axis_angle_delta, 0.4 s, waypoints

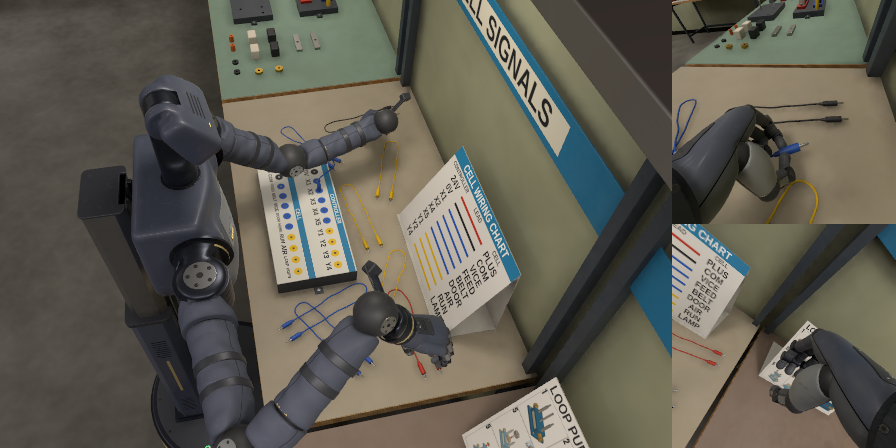R 461 -399 358, 0 0 -100, 100 0 0, 24, tips 15 28 125, 21 66 125, 4 66 125, -12 67 122, -28 69 109. L 631 529 40, 39 24 -89, 53 -85 1, 0, tips 17 -35 106, 19 -56 108, 7 -44 64, -10 -41 57, -22 -41 52. Base. Camera 199 -857 1385, 12 60 -79, 98 -19 1

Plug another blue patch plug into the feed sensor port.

right position: 0.0 0.0 0.0; rotation: 0.22 -0.95 -0.21 0.1; gripper: 2.3; thumb: 0.0 0.0 0.0; index: 0.0 0.0 0.0; middle: 0.0 0.0 0.0; ring: 0.0 0.0 0.0; little: 0.0 0.0 0.0
left position: -2.3 -1.3 11.4; rotation: -0.62 0.16 0.77 3.2; thumb: 0.2 -1.4 -0.8; index: 0.3 1.3 -0.8; middle: 0.0 -0.1 -0.1; ring: 0.0 -0.2 -0.1; little: 0.0 -0.1 -0.1
